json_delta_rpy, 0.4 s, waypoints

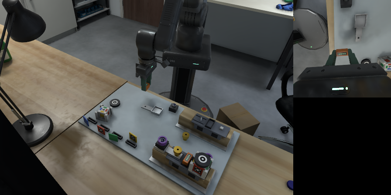R 442 -157 829, 0 0 -100, 97 -24 0, 37. Base. Camera 1187 1 1425, -74 -15 -66, -22 98 2

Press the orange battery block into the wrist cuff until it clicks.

{"arm": {"position": {"x": 75.4, "y": 129.3, "z": 31.1}, "rotation": {"roll": 0.0, "pitch": 0.3, "yaw": -3.2}, "grip": 0.00}}
